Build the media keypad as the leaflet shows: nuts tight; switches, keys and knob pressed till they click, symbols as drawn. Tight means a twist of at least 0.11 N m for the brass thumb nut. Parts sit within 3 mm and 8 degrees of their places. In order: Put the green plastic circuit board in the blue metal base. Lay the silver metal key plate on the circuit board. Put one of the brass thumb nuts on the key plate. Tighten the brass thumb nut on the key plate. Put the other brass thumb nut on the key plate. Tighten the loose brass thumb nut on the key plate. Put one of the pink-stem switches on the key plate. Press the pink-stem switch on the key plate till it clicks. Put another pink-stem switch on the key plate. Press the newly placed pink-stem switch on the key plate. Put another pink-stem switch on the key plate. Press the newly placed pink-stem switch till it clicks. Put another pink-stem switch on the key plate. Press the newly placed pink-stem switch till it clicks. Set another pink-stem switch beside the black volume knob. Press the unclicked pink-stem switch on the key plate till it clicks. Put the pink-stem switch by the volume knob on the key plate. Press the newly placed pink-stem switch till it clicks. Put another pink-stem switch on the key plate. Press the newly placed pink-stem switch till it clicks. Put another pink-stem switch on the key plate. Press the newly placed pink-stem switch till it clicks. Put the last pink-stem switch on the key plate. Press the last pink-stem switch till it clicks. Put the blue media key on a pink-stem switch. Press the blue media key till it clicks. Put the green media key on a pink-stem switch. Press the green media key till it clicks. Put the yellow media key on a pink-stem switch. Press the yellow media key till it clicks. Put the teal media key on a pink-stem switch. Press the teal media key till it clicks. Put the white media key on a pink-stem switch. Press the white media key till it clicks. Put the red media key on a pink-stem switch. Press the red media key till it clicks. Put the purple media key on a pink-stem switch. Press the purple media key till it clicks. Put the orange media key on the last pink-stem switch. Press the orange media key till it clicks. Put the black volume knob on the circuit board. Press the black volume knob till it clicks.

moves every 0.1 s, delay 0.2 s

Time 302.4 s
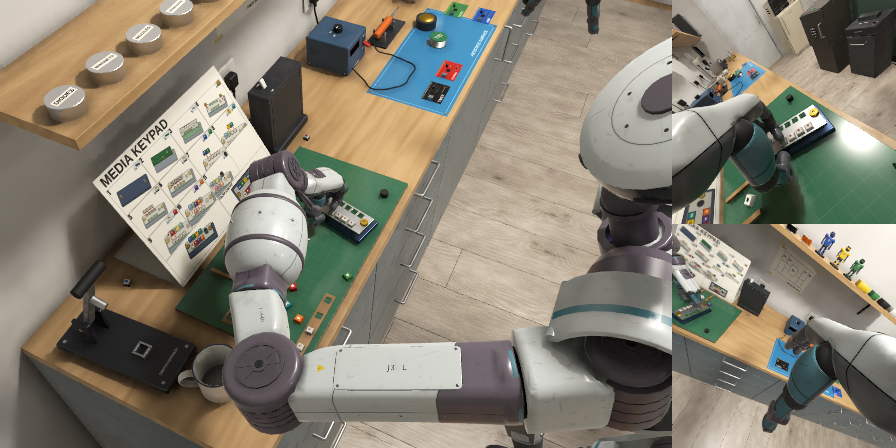C551 R625674537500600500414500552119t521486652i530630654m506630655e748654483 L500763474503600505437506423009t524463633i526421633m509446592e480705342

L499514498i499497505
Li499497506
hold
Li498496507
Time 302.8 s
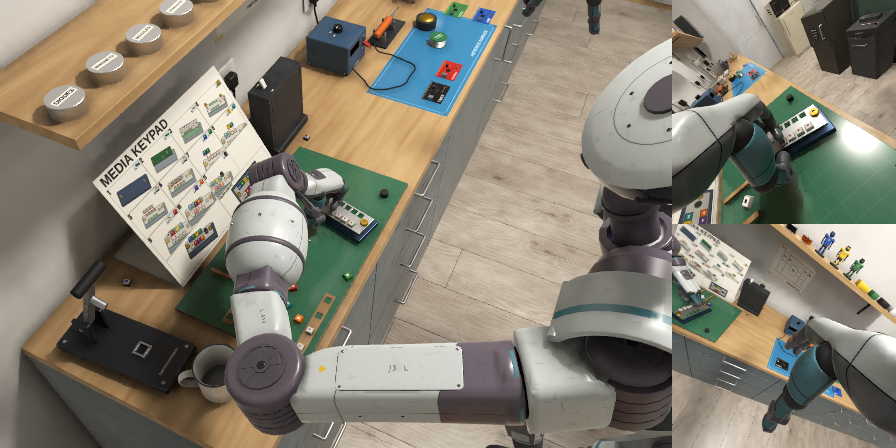C551 R625674536500600500414500552119t521486652i530630654m506630655e748654483 L500764475504600506437507423009t524463633i527422631m509446592e481706342

L498514497i498495507
Li498495508
L498511498i498494508
L499505498
L499497498i498494507
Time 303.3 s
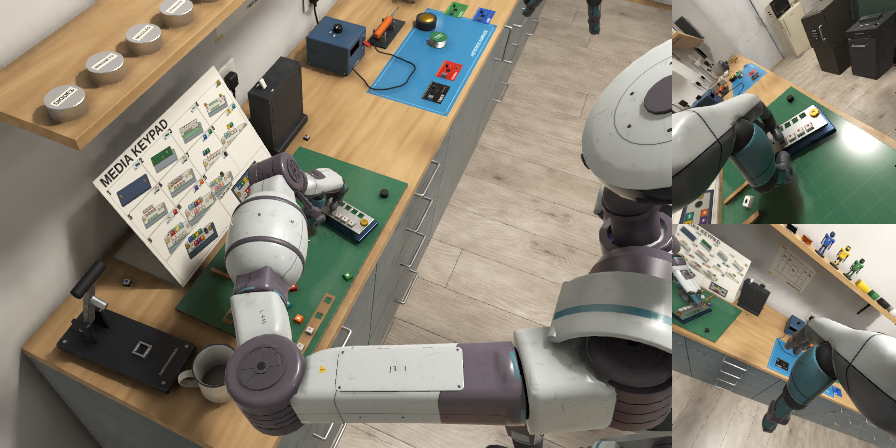C551 R625674536500600500414500552119t521486652i530630654m506630655e748654483 L500763475504600506437507423009t524463633i526422634m509446592e481706342

L499489499i498494505
L493484495499499502500i499495503e497486496
L481485485498497502500i500500498e496484487
L470491474497496502500i501504495e497487478
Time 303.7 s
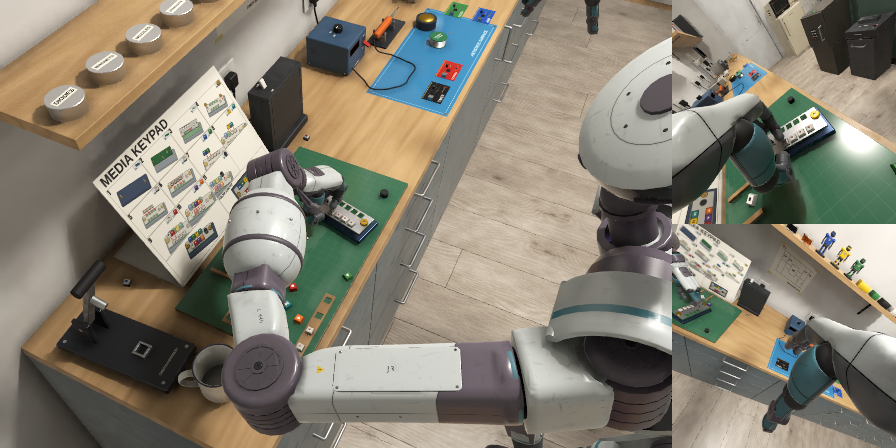C551 R624674537500600500414500551119t521486652i530630654m506630655e748655483 L499760474503600505437506423011t524463633i525416641m509446592e480704341

L462497468497495502500e498490474
L457499466496494503500
L457501465495493502500i500501499
L458500466496493502500e501493474
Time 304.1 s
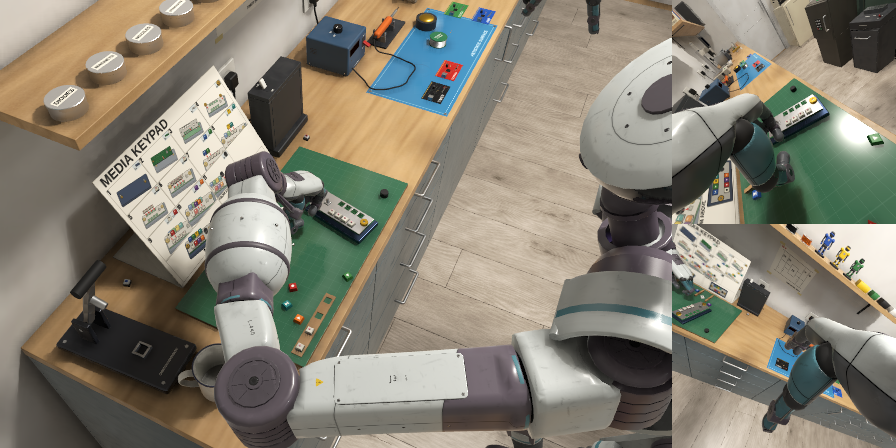C551 R625674537500600500414500552119t521486652i530630654m506630655e748655483 L485756462500600501442501418010t524463633i526419636m509446592e479698333

L458500466496494503500e501490476
L462505468496495503500e501494481
L470516474496496502500e502501486
L480523483497497501500e502506493
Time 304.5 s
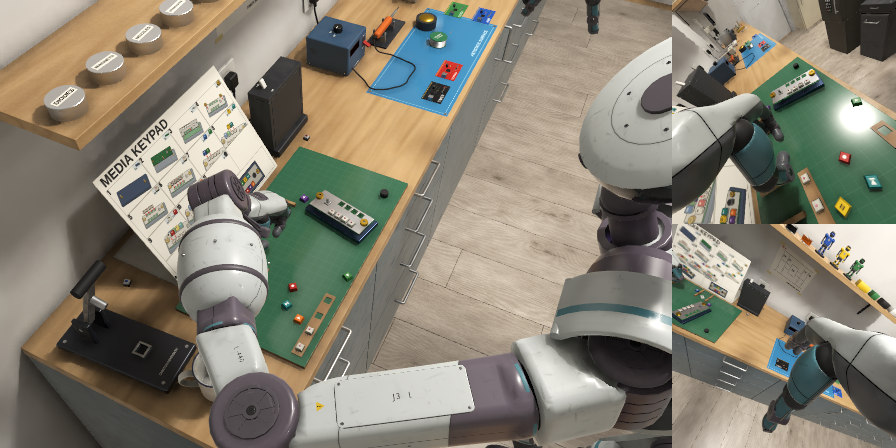C551 R625674537500600500414500552119t521486652i530630654m506630655e748655483 L467756447496600495450494413010t524463633i526420636m509446592e479695322

L491521494
L498514500
L501506501
hold
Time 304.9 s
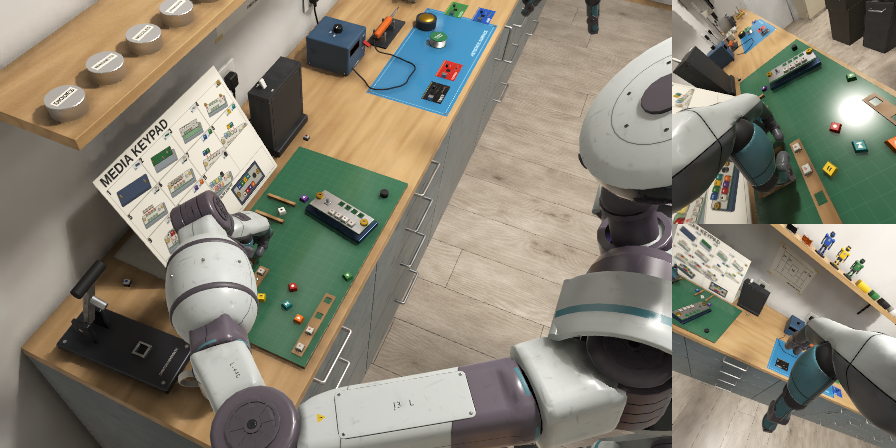C551 R624674537500600500414500552119t521486652i530630654m506630655e748655483 L459765441496600492453491412010t524463633i526420636m509446592e480697318

hold
hold
hold
hold
hold
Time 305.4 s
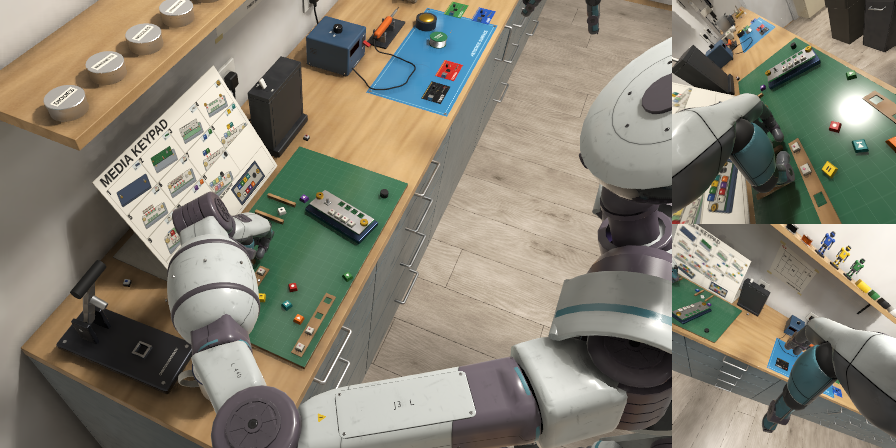C551 R625674537500600500414500552119t521486652i530630654m506630655e748654483 L460765441495600492453490412010t524463633i526420636m509446592e480698318

L505505497
L509510495
L509514496
L505512497
L502508498
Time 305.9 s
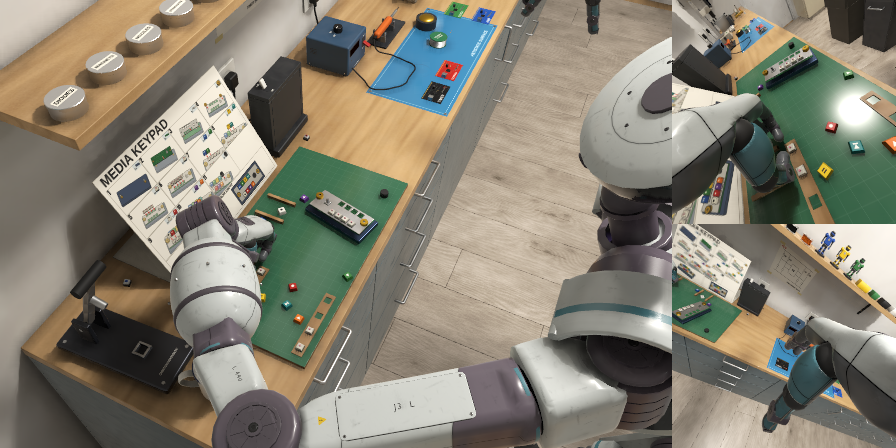C551 R625674537500600500414500552119t521486652i530630654m506630655e748654483 L462768440495600492454490412010t524463633i526420636m509446592e480699317

hold
L500501500
hold
hold
hold
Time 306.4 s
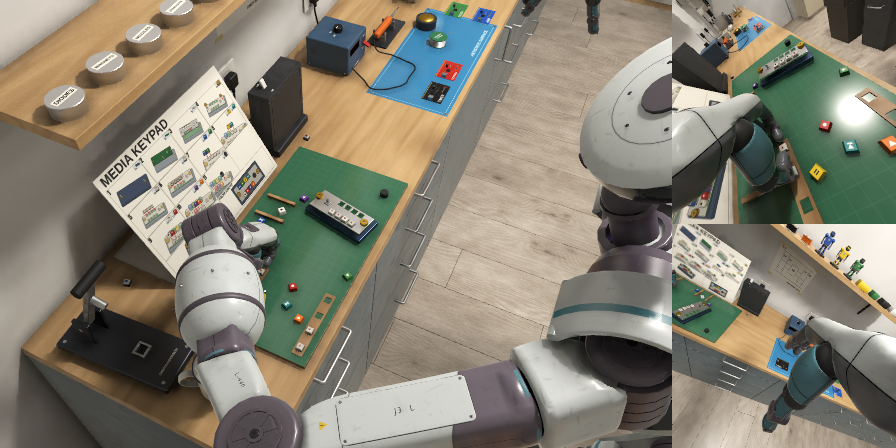C551 R625674537500600500414500552119t521486652i530630654m506630655e748654483 L463771439495600492453491412009t524463633i526420635m509446592e481701316

L500501500
L500502500
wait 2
Li500501500
Lt500497500i500504500
Lt500496500
Li500504501
Lt500497500i500504501
Lt500497500i500504501
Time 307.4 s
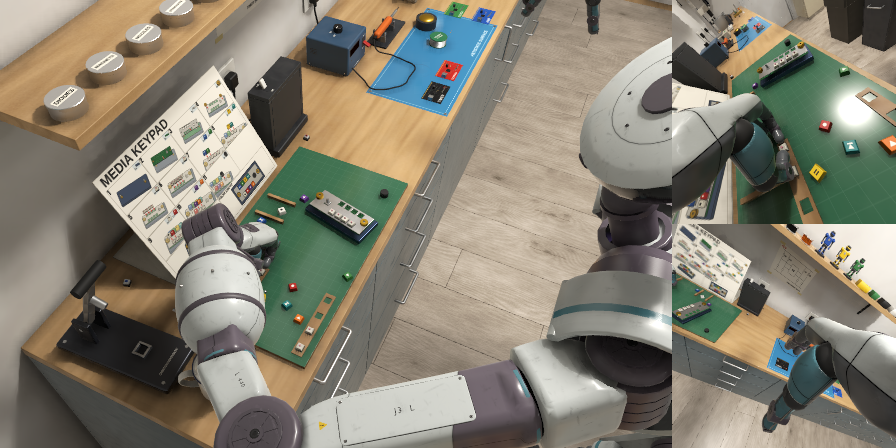C551 R625674537500600500414500552119t521486652i530630654m506630655e748654483 L463771440495600492453491412005t524460633i527424635m509446592e481701316

Lt500497500i500505500
Lt500496500i500505500
Lt500500499i500501499
Lt501497498i501503498m500500497
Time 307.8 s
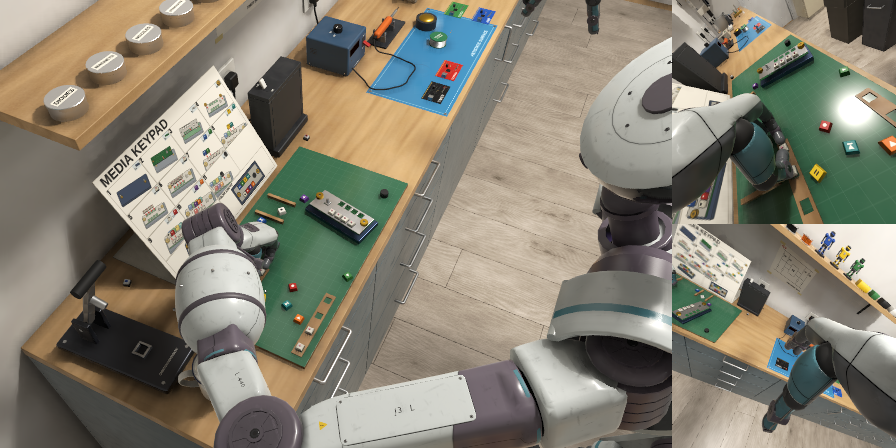C551 R625674537500600500414500552119t521486652i530630654m506630655e748654483 L463771440495600492453491412001t524458634i527428636m509446592e481701316

L499501499m500501496
L499496499t501496498i501504498
L500489500m500500496e499492498
L500478500m500500496e498487498
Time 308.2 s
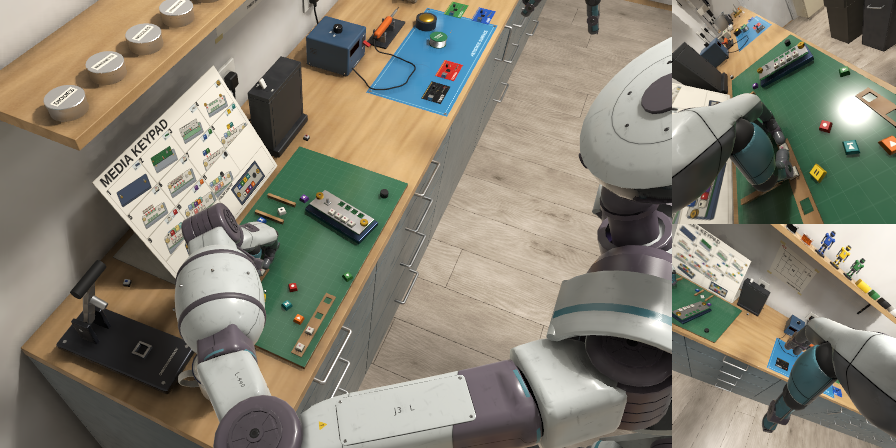C551 R625674537500600500414500552119t521486652i530630654m506630655e748654483 L463771440495600492453491412001t524458633i527428635m509446589e481701316

L502471501m500500496e498485498
L511470507m500500496
L523475515500502500500m500500497
L535486524500504500500
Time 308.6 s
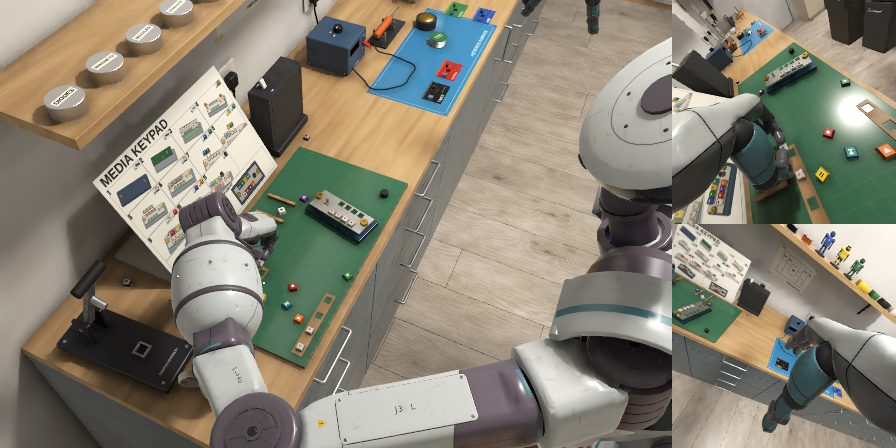C551 R625674537500600500414500551119t521486652i530630654m506630655e748655483 L464761440495600492454491412001t524458633i527428635m509446585e480697315

L543496529500505500500m500499498e497497523
L547500531500505500500e497498527
L547499531500505500500e498500528
L547501530500505499500e498500530
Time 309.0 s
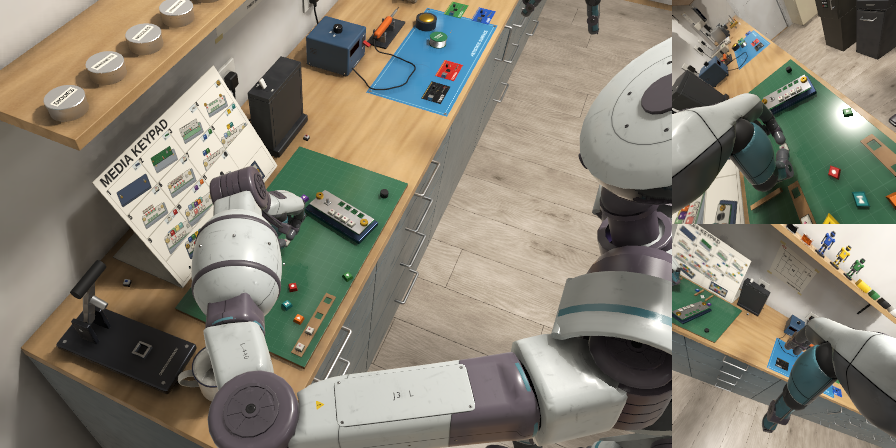C551 R625674537500600500414500552119t521486652i530630654m506630655e748654483 L479756450494600492449490415001t524458633i527428635m509446582e479694322

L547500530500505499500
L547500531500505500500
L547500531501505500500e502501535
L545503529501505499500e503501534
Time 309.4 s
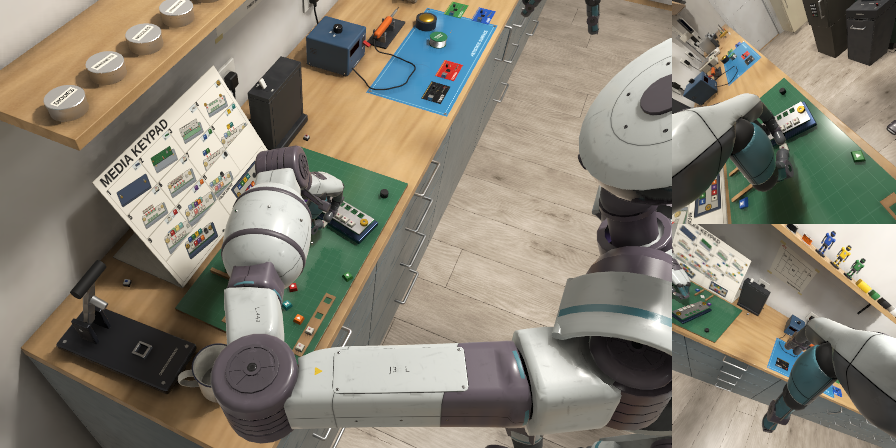C551 R625674537500600500414500552119t521486652i530630654m506630655e748655484 L500756463494599492442490419001t524458633i527428635m509445581e478693335

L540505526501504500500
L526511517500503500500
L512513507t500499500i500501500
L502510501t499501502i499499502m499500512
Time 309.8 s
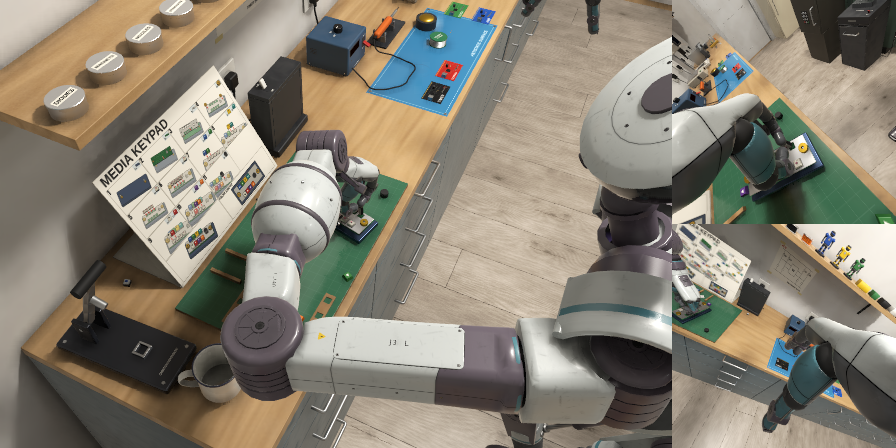C551 R625674537500600500414500552119t521486652i530630654m506630655e748654484 L518758476493599493437490423000t525455632i528431634m509445581e479694350

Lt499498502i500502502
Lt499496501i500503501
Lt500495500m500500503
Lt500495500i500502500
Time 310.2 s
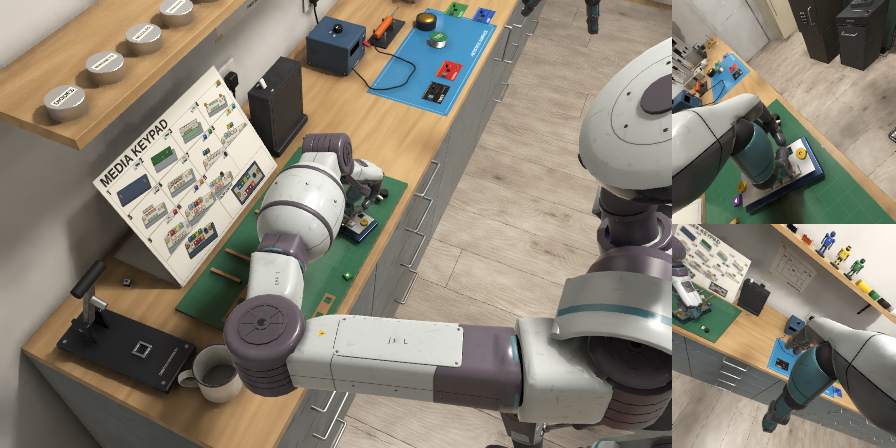C551 R624674537500600500414500551119t521486652i530630654m506630655e748655483 L519761476493600493437490423000t524454633i527432635m508446591e480696353

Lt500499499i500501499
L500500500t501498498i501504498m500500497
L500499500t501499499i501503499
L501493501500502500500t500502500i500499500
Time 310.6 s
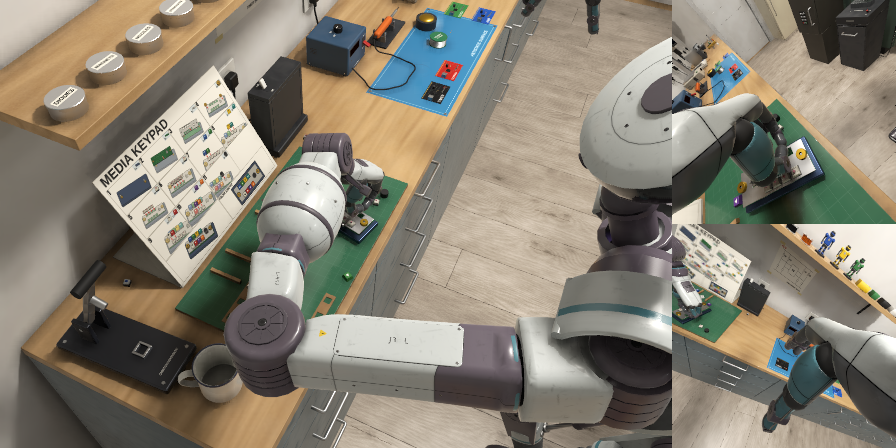C551 R625674537500600500414500552119t521486652i530630654m506630655e748655483 L519761476493600493437490423000t524451633i528434635m508446593e480697353

L502488503500506500500t500508501i499491500m500500501
L505488509500515500500t500512502i498486500m500500503
L509492514500525499500t500510500
L512497518500531499500e510507539
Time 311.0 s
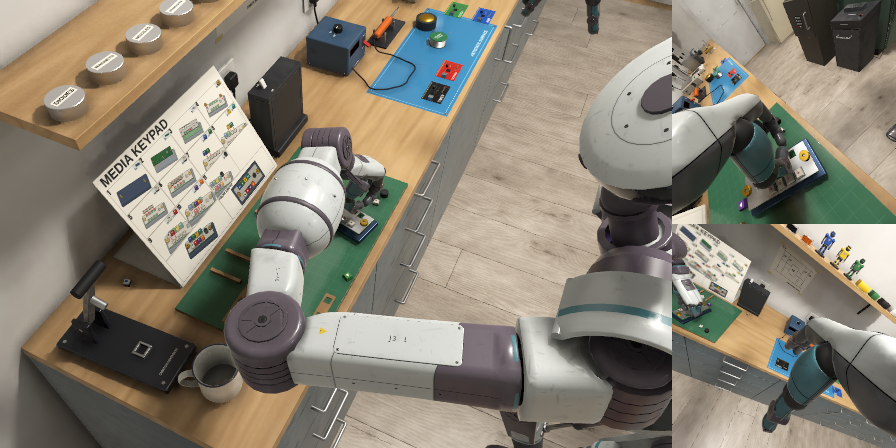C551 R625674537500600500414500552119t521486652i530630654m506630655e748655483 L520758477493600493432490428000t524455633i528430635m508446591e480696354

L512500520500533499500e513506544
L513501519500533499500e515505546
L512500519500533499500e517502546
L512500519500533499500e520500549
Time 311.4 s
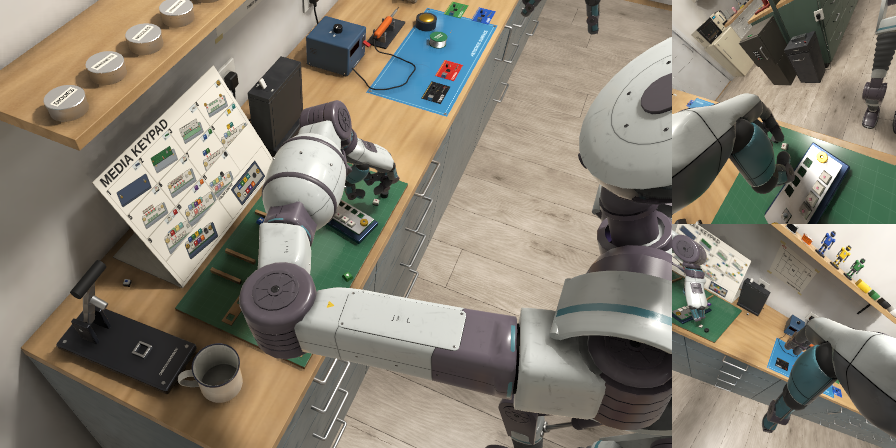C551 R625674537500600500414500552119t521486652i530630654m506630655e748654484 L525756485492600498406492466010t524463633i526421635m508446593e484698369

L512502519499533499500e523499549
L511511517499529500500e523502544
L509519514499523500500e521505535
L505521507499514500500
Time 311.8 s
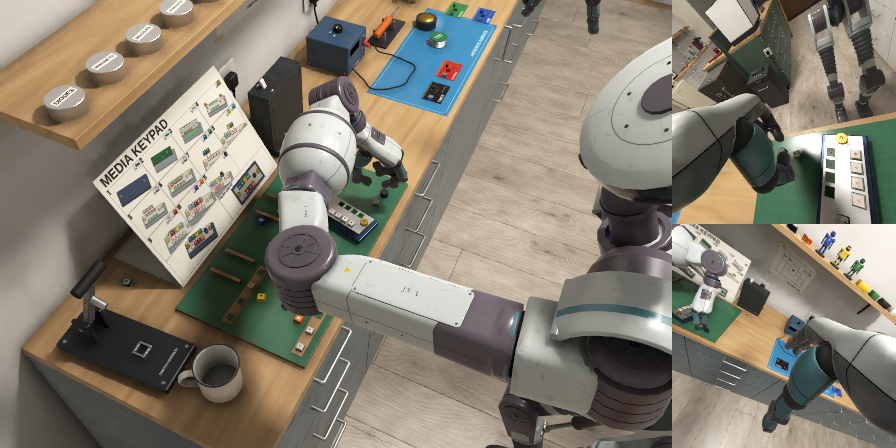C551 R625674537500600500414500552119t521486652i530630654m506630655e748654483 L530757493495600502401495513010t524463633i526420635m508446593e492699388

L501518502
L500511499
hold
hold
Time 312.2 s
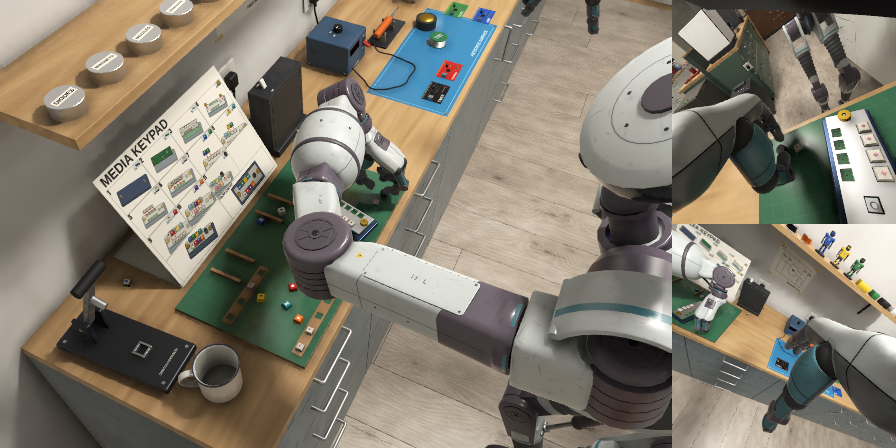C551 R625674537500600500414500551119t521486652i530630654m506630655e748654484 L532765496496600502405495530010t524463633i526420635m508446593e498703398

hold
hold
hold
hold
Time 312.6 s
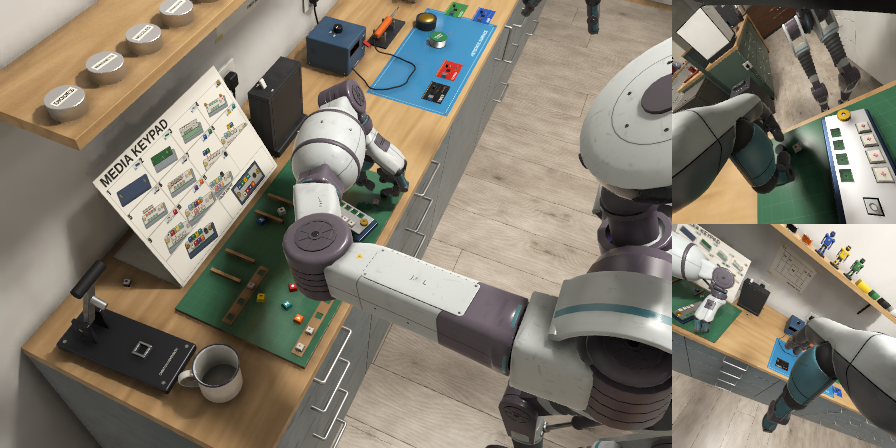C551 R625674537500600500414500552119t521486652i530630654m506630655e748655483 L532765496495600502405495530010t524463633i526420635m508446593e498703398

hold
hold
L500499501
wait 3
L498505494500498500500
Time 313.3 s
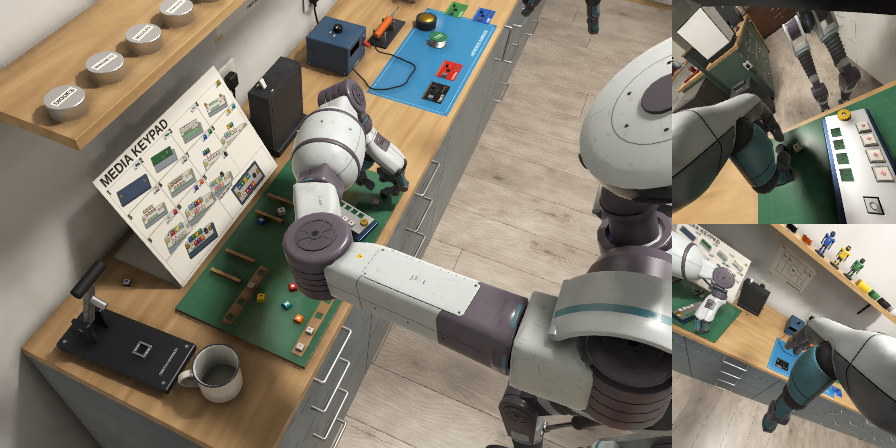C551 R625674537500600500414500552119t521486652i530630654m506630655e748655483 L532765496495600502405495530010t524463633i526420635m508446593e498703398

L497510489500497500500
L496513489
L498512493500499500500
L499508497500499500500
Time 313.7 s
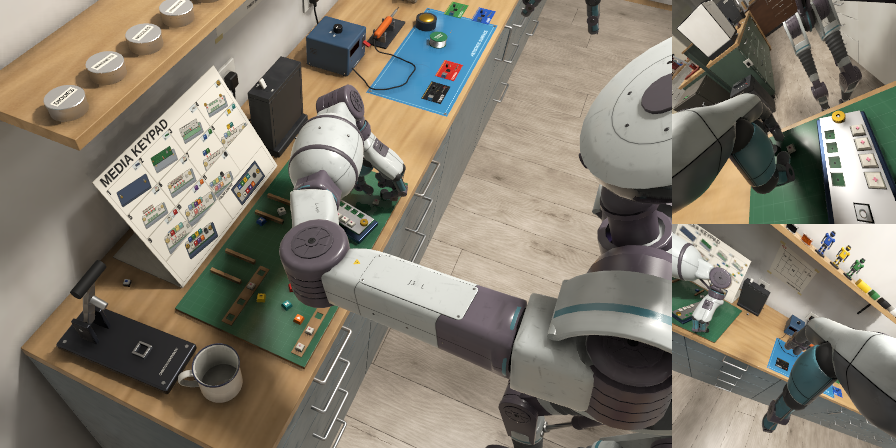C551 R625674537500600500414500551119t521486652i530630654m506630655e748655483 L531768493495600502404495527010t524463633i526420635m508446593e497705395

hold
hold
hold
L500493500e498493500
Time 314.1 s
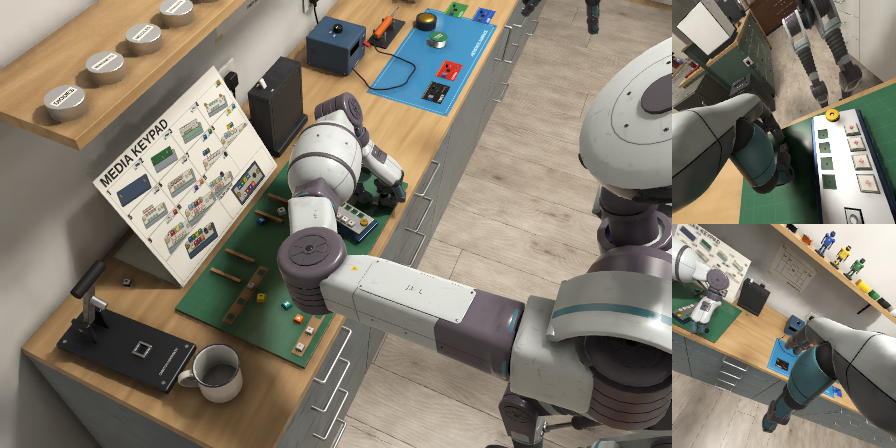C551 R625674537500600500414500552119t521486652i530630654m506630655e748655483 L530771492495600502404495526010t524463633i526420635m508446593e496707393

L500485500e497489499
L500476500500499500500e496487498
L498472498500497499500e494487495
L491474491500488499500
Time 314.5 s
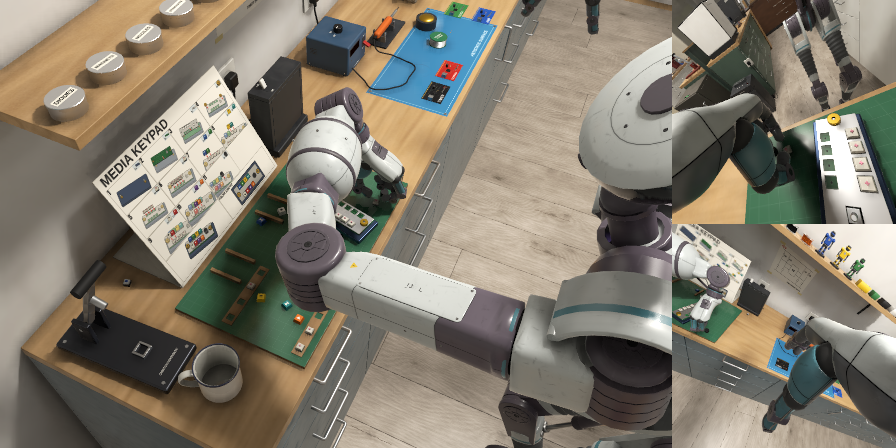C551 R625674537500600500414500552119t521486652i530630654m506630655e748655483 L530766492495600502404494526010t524463633i526420635m508446593e496704393

L483481484499478498500
L478490479500471497500
L476497477501468496500e479504445
L475501476501467496500e481504441
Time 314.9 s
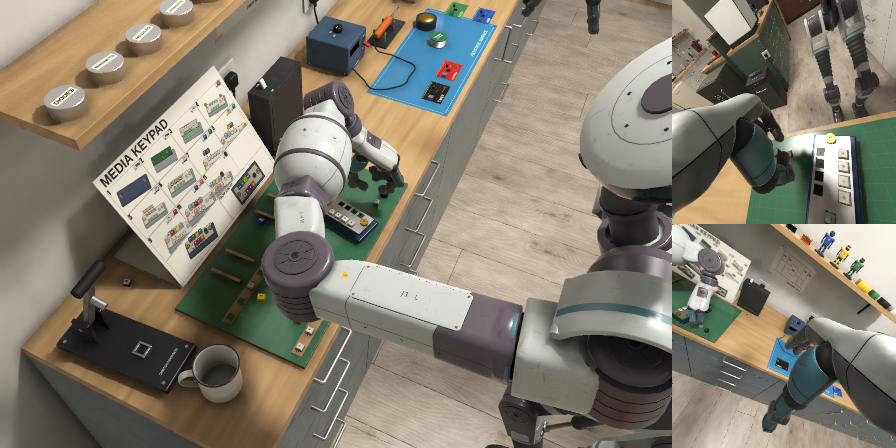C551 R625674537500600500414500551119t521486652i530630654m506630655e748655483 L526756487496600500400496504010t524463633i526420635m508446593e491700385

L476500476501467496500e484504440
L477501476502468496500e487505439
L476501476502468497500e490502440
L478504477502470497500e494501444
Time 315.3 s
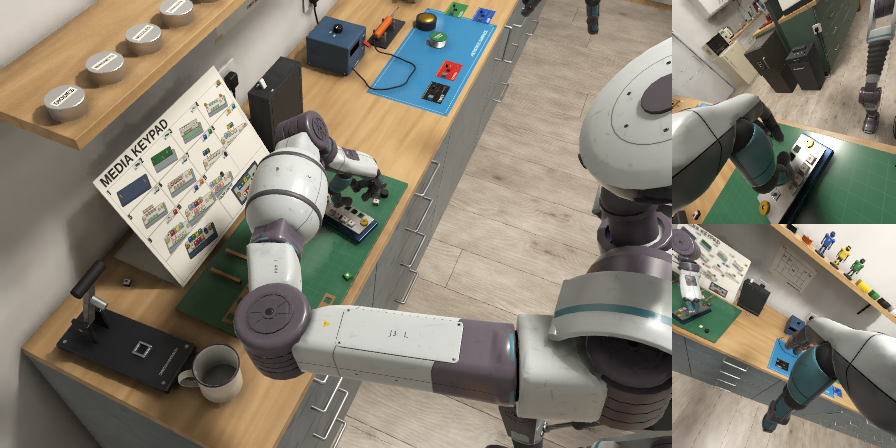C551 R625674537500600500414500551119t521486652i530630654m506630655e748655483 L516756477501600500410501456010t524463633i526420635m508446593e483701361

L481508480503474498500e497502452
L489513488502484499500e499504470
L497518496
L500517501
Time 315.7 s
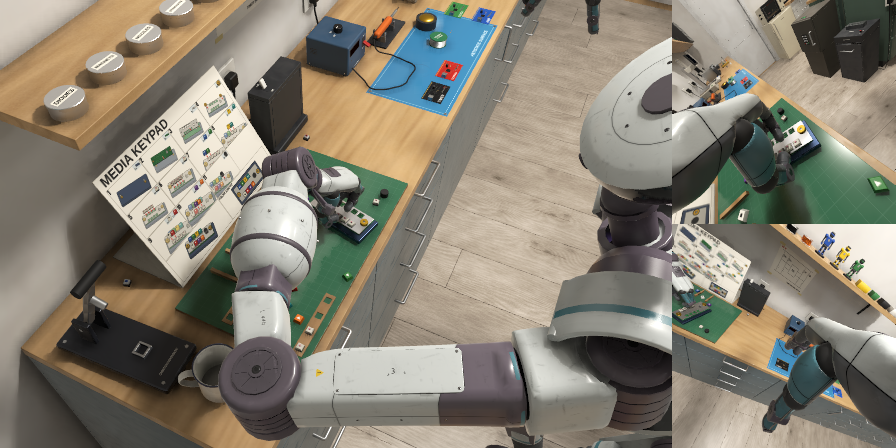C551 R625674536500600500414500551119t521486652i530630654m506630655e748655483 L507758468503600504435505424010t524463633i526420635m508446593e480702339

L500515501
L499513500
L499515499
L499515499i499498503
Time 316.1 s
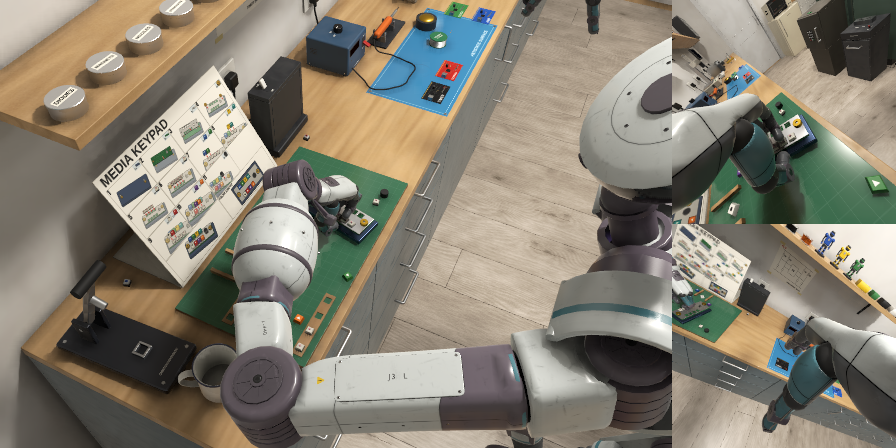C551 R625674537500600500414500552119t521486652i530630654m506630655e748655483 L507763469503600505437506423009t524463633i527422633m508446593e480705336

Li499497505
hold
L497513498i498496507
Li498495508
Li498494508
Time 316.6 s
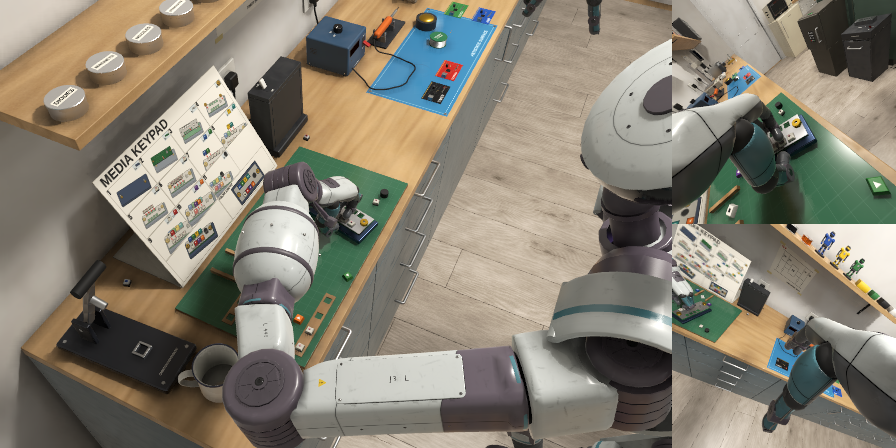C551 R625674536500600500414500552119t521486652i530630654m506630655e748655483 L507764469504600506437507423009t524463633i527423631m508446593e480706336

L497513498i498494508
L497508499i498493508
L498501499
L498492500e498489501
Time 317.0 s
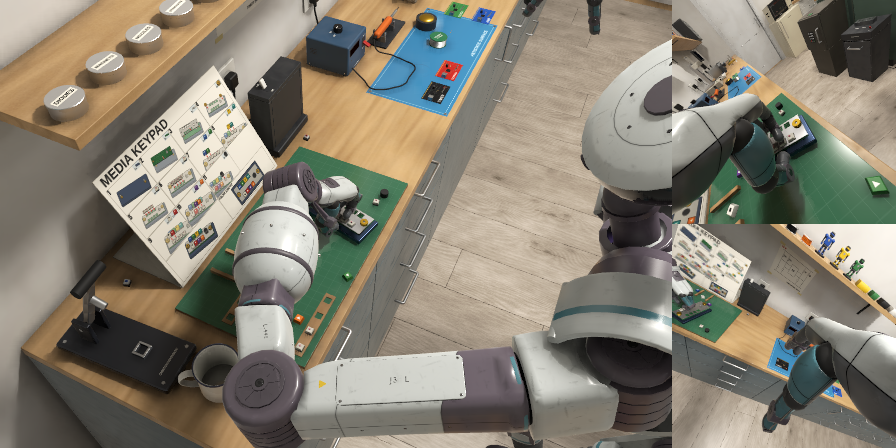C551 R625674536500600500414500552119t521486652i530630654m506630655e748655483 L507763468504600506437507423009t524464633i526422633m508446593e480706336

L500484503499501501500i498494504
L508483510499510501500i499497501
L517488517498521502500i501503496
L522495525498529503500i501505495e505497555
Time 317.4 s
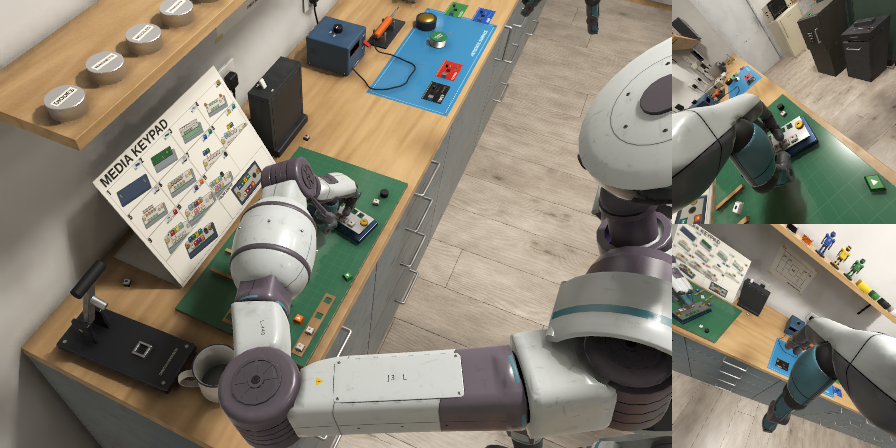C551 R624674537500600500414500551119t521486652i530630654m506630655e748655483 L507759468503600505436506423012t524464633i525416641m508446593e480703336

L524498530498533503500e509496565
L526500530497534503500e514497569
L527500530498534503500i500501499e518496569
L527499529499535504500e522494568
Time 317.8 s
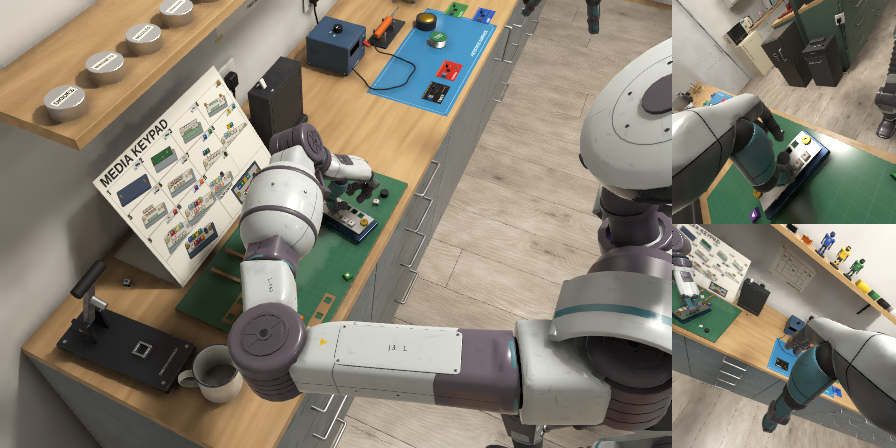C551 R625674537500600500414500552119t521486652i530630654m506630655e748654483 L515756478501600502412502453010t524464633i526420636m508446593e482702357

L526501528499535504500e525493565
L523510525499530504500e526496556
L519519521500524503500e524502544
L511521512500515502500e516505526
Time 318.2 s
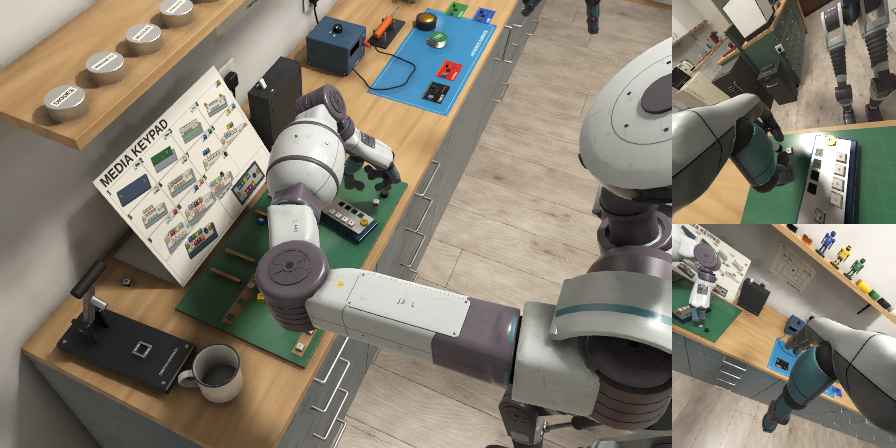C551 R625674537500600500414500552119t521486652i530630654m506630655e748654484 L526756490497600501400497503010t524463633i526420635m508446593e490700385

L504518503
L500510499
hold
L500500500
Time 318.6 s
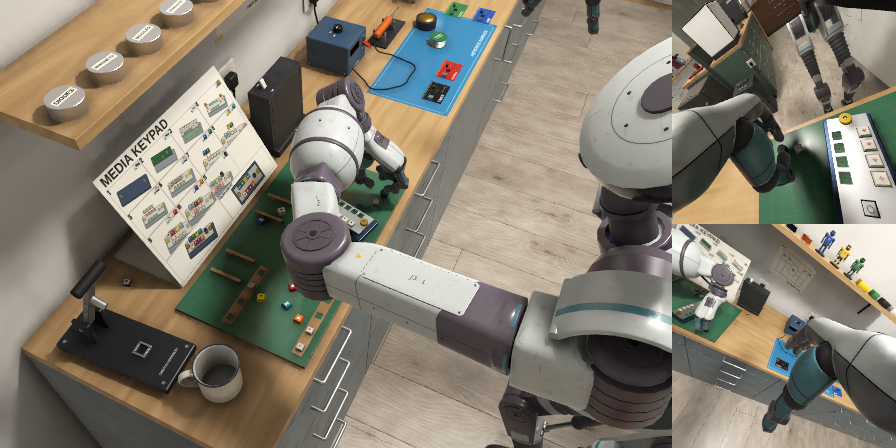C551 R625674537500600500414500551119t521486652i530630654m506630655e748655484 L531764496495600502404495527010t524463633i526420635m508446593e497702397

hold
hold
hold
hold
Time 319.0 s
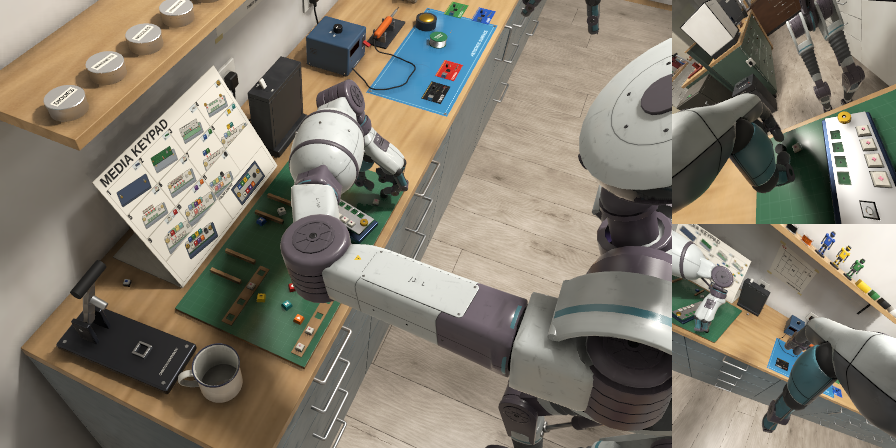C551 R625674537500600500414500552119t521486652i530630654m506630655e748655483 L531765496495600502404495526010t524463633i526420635m508446593e497703397

L499505494
L498510489500501500500
L497514490
L497513494
